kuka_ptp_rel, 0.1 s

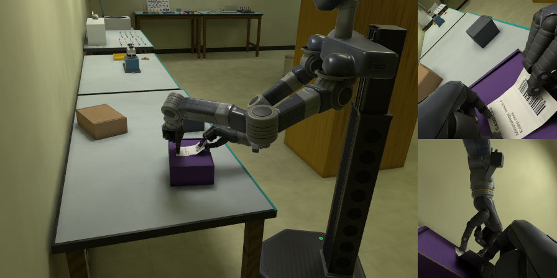R joints -7 46 -89 80 132 78 -83, 509 161 102, 80 17 -57, 56 11 82, 0, tips 15 42 123, 17 53 125, 7 45 63, -10 43 56, -22 42 50. L joints 38 80 -84 55 111 -71 -64, 599 186 94, 0 0 -100, -26 97 0, 13, tips 15 -27 124, 15 -66 125, 6 -43 74, -10 -41 66, -21 -39 60. Torso joints 534. Base. Camera 338 1362 677, 11 -90 -41, -99 -13 2

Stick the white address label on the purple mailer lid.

L: GRIP(12.8)
